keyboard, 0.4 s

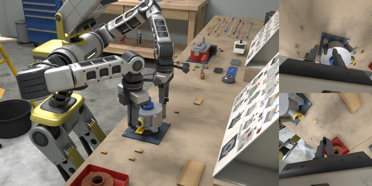R -22 536 865, 0 100 1, 60 0 -80, 9. L 101 584 1125, 1 100 0, -38 0 -92, 48. Base. Camera 728, 0 45 89, 100 0 0

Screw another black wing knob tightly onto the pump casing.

R> x9 L> d1 s2
